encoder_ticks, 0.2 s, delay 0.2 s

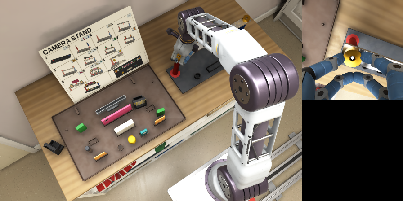R joints 14 23 104 0 54 55, 790 -127 176, 1 0 -100, 35 -94 0, 24, tips 17 -20 146, 18 20 146, -18 6 142, -18 -4 141. Torso joints 420. Camera 418 272 1097, 29 -19 -94, -54 -84 0
2207,2304,3226,2050,2658,2676,24,17,-20,146,18,20,146,-18,6,142,-18,-4,141,420

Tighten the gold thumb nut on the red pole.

2202,2301,3231,2051,2655,2835,9,19,10,131,18,-21,124,-18,-19,126,-18,20,126,420
